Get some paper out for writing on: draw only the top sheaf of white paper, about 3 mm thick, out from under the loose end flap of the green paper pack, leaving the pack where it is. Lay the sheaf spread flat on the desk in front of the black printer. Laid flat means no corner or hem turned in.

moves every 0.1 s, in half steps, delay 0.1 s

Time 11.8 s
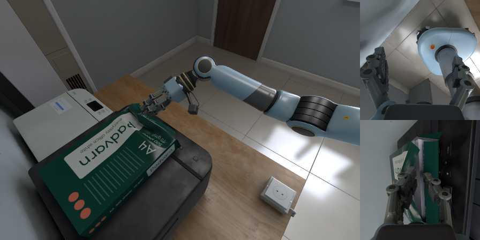C550 R471606344418546465533587538014e587594327 L585681144499600500493500600104e662646149

R494500492
R494498492
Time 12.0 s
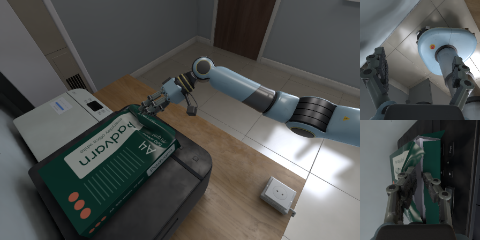C550 R470606343418546465533587538014e586594326 L585681144499600500493500600104e662646149

R494494492
R496490493
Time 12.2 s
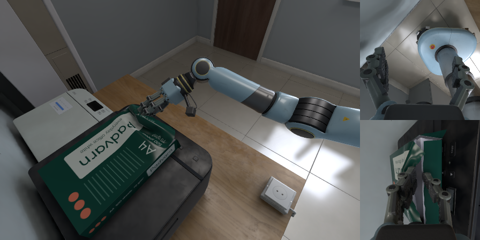C550 R470605343418546466533586538014e586594326 L585681144499600500493500600104e662646149

R496486493
R496484491
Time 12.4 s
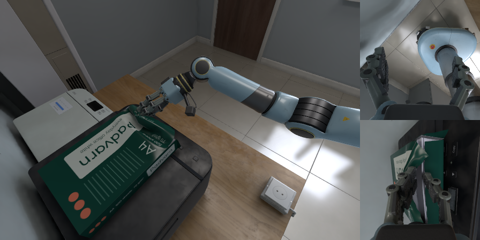C550 R469604342418546466533586538014e585593325 L585681144499600500493500600104e662646149

R499484485
R501486478
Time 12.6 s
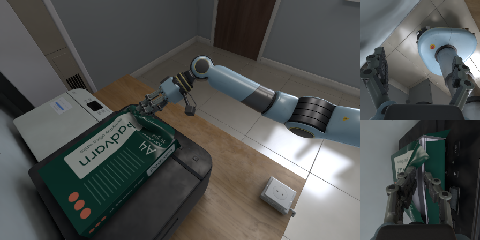C550 R470603342418547466533586538015e586594326 L585681144499600500493500600104e662646149

R503488472
R505488468
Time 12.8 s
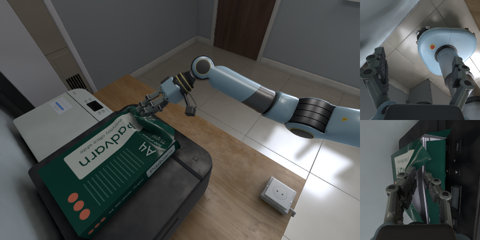C550 R470603340418547466534586539015e587595326 L585681145499600500493500600104e662646149

R505490468
R507500479
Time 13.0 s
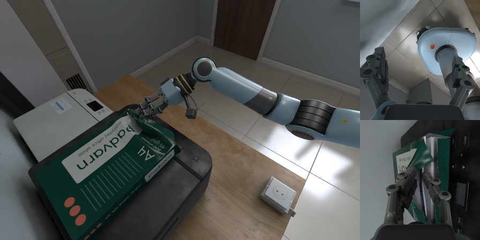C550 R470602337418546466533586538014e587596326 L585681144499600500493500600104e662646149

R505500489
R503498495
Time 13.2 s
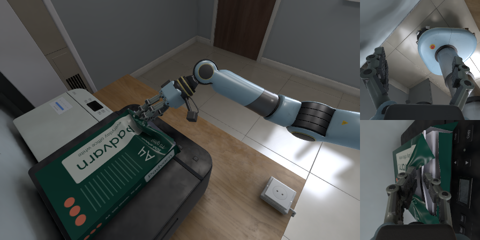C550 R471602335418546466533586538014e589598326 L585681144499600500493500600104e662646149

L500500498
R502498499500498500487
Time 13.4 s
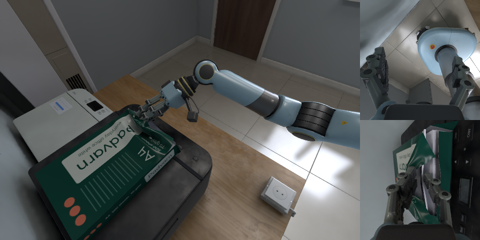C550 R471602335418546466533587538014e589598326 L585681144499600500493500600104e662646149

hold
hold
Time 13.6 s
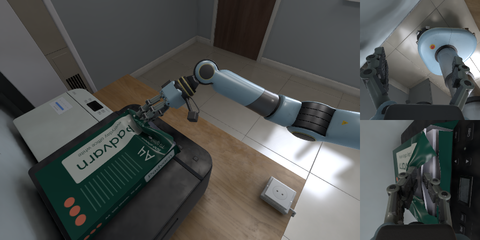C550 R471602335418546465533586538004e589598326 L585681144499600500493500600104e662646149

hold
R500498498498500501500
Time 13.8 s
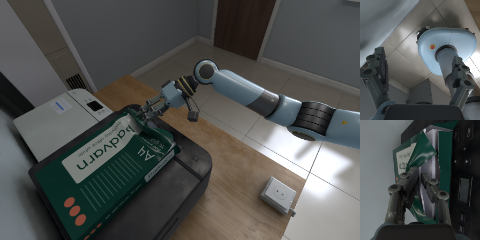C550 R471602335418546465533587538004e589598326 L585681144499600500493500600104e662646149

R500504502493500504500
R499508506490500508500
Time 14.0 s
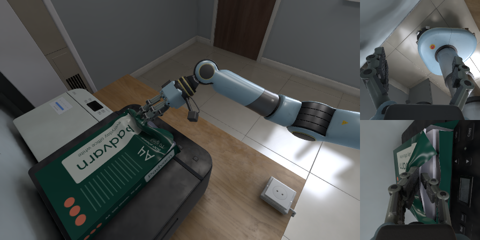C550 R471602335418544464531588536004e589598326 L585681144499600500493500600104e662646149

R499506506492500506500
R500500502497502503500
